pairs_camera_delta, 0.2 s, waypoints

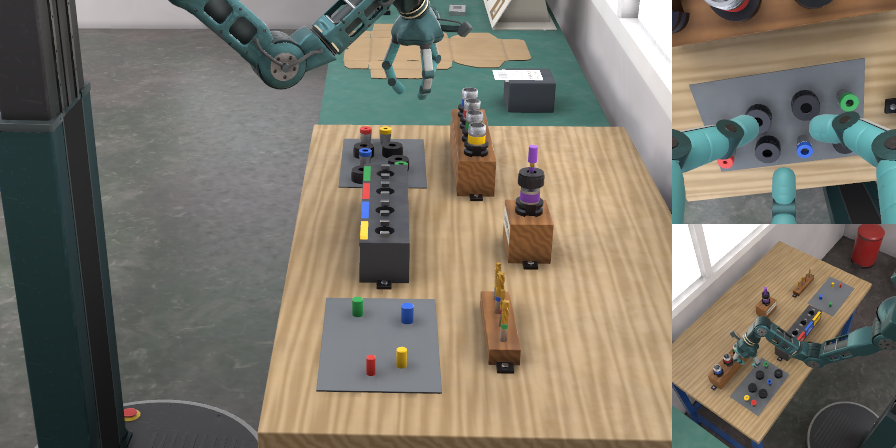R 156 -266 2182, 1 91 43, -66 32 -68, 43, tips 0 -30 152, 26 15 152, -26 15 152. Base. Camera 849, -1 -91 -42

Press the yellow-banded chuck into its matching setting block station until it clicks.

position x=+7 y=+6 z=-9 rotation rx=-0.1 ry=+2.8 rz=+1.2 grip=+1 thumb thumb_x=+0 thumb_y=+0 thumb_z=+0 index index_x=+0 index_y=+1 index_z=+0 middle middle_x=+0 middle_y=+1 middle_z=+0
